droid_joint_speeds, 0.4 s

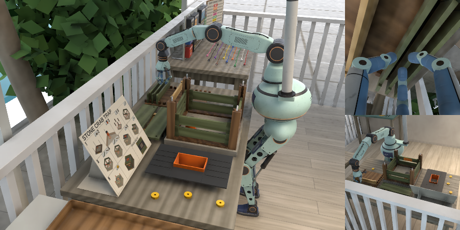R joints 5 67 41 1 65 -5, 670 -58 110, -2 0 -100, 100 0 -2, 24, tips 0 -20 146, 17 10 146, -17 10 146. Torso joints 287. Base. Camera 71 1901 951, 23 -85 -47, -96 -27 3

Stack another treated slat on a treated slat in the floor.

[0.00, 0.06, -0.02, 0.00, -0.05, 0.00, 0.84, 0.000, 0.000, 0.000, 0.000, 0.000, 0.000, 0.000, 0.000, 0.000, 0.000, 0.000, 0.000, 0.000]
